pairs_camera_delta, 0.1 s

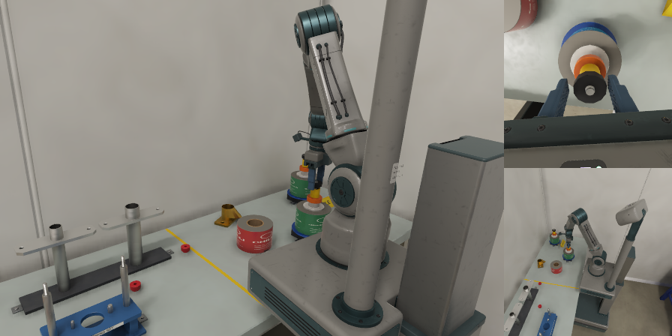R 214 53 1250, -4 95 32, 58 -24 77, 52. Base. Camera 654, 4 -94 -33

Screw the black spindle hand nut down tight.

position x=+0 y=+0 z=+1 rotation rx=+1.1 ry=-26.4 rz=-9.2 | base forward=+0 left=+0 turn_left=+0.0
